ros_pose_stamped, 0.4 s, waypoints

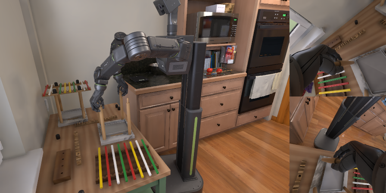R 400 -38 234, 33 -9 -94, -91 22 -34, 16, tips 13 23 104, 20 51 105, 5 52 105, -8 34 49, -18 33 44. L 525 188 234, -31 -13 -94, -85 -39 34, 15, tips 11 -26 105, 21 -53 105, 5 -53 105, -9 -35 48, -18 -34 43. Base. Camera 417 1066 614, -16 -92 -35, -98 17 -2
right_pose: {position: {x: 0.3997, y: -0.0376, z: 0.2339}, orientation: {x: -0.608, y: 0.775, z: -0.138, w: 0.104}}
right_gripper: {position: 0.0157}
right_thumb: {thumb_x: 0.0129, thumb_y: 0.0229, thumb_z: 0.1044}
right_index: {index_x: 0.0196, index_y: 0.0505, index_z: 0.1049}
right_middle: {middle_x: 0.0051, middle_y: 0.0519, middle_z: 0.1053}
right_ring: {ring_x: -0.0080, ring_y: 0.0336, ring_z: 0.0487}
right_little: {little_x: -0.0178, little_y: 0.0334, little_z: 0.0437}
left_pose: {position: {x: 0.5251, y: 0.1885, z: 0.2336}, orientation: {x: 0.829, y: -0.532, z: -0.096, w: 0.143}}
left_gripper: {position: 0.0146}
left_thumb: {thumb_x: 0.0114, thumb_y: -0.0257, thumb_z: 0.1045}
left_index: {index_x: 0.0205, index_y: -0.0531, index_z: 0.1054}
left_middle: {middle_x: 0.0046, middle_y: -0.0526, middle_z: 0.1047}
left_ring: {ring_x: -0.0086, ring_y: -0.0347, ring_z: 0.0476}
left_little: {little_x: -0.0182, little_y: -0.0344, little_z: 0.0433}
base: {forward: 0.0000, left: 0.0000, turn_left: 0.000}

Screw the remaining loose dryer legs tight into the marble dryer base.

right_pose: {position: {x: 0.4022, y: -0.0370, z: 0.2332}, orientation: {x: -0.186, y: 0.967, z: -0.172, w: 0.030}}
right_gripper: {position: 0.0009}
right_thumb: {thumb_x: 0.0143, thumb_y: 0.0373, thumb_z: 0.1004}
right_index: {index_x: 0.0187, index_y: 0.0456, index_z: 0.1033}
right_middle: {middle_x: 0.0048, middle_y: 0.0429, middle_z: 0.1014}
right_ring: {ring_x: -0.0081, ring_y: 0.0344, ring_z: 0.0479}
right_little: {little_x: -0.0180, little_y: 0.0351, little_z: 0.0423}
left_pose: {position: {x: 0.5249, y: 0.1858, z: 0.2329}, orientation: {x: 0.466, y: -0.868, z: -0.153, w: 0.080}}
left_gripper: {position: 0.0002}
left_thumb: {thumb_x: 0.0141, thumb_y: -0.0406, thumb_z: 0.1006}
left_index: {index_x: 0.0185, index_y: -0.0461, index_z: 0.1034}
left_middle: {middle_x: 0.0046, middle_y: -0.0468, middle_z: 0.1027}
left_ring: {ring_x: -0.0089, ring_y: -0.0350, ring_z: 0.0472}
left_little: {little_x: -0.0179, little_y: -0.0342, little_z: 0.0434}
base: {forward: 0.0002, left: -0.0001, turn_left: 0.000}
